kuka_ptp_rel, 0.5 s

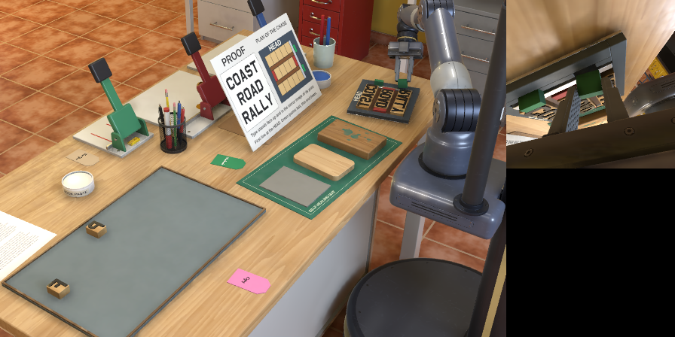R joints 55 73 36 8 113 25, 372 -395 54, -27 62 -74, -96 -23 15, 29. Torso joints 445. Base. Camera -407 1691 1189, 45 -68 -57, -83 -55 0

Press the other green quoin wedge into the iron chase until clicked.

PTP_REL {A1 1.37, A2 -0.88, A3 2.61, A4 3.10, A5 -3.31, A6 -4.04}
GRIP(20.0)
